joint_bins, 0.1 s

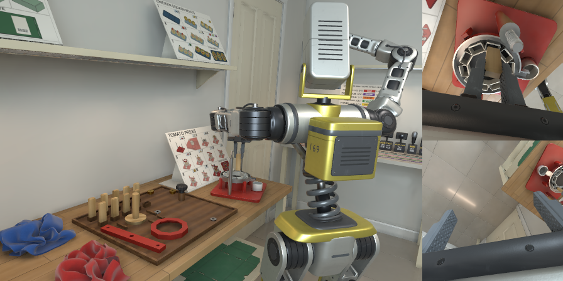R joints -21 143 52 84 -42 108 -144, 378 -244 518, 0 0 -100, 0 100 0, 110. L joints 84 6 -82 47 -99 91 8, 578 67 162, -1 0 -100, -53 -85 0, 22. Torso joints 466. Base. Camera -788 583 522, 95 -26 -20, -26 -97 4

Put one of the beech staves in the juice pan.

128 128 128 128 128 128 128 255 126 128 127 128 127 126 129 27 128 128 128 128
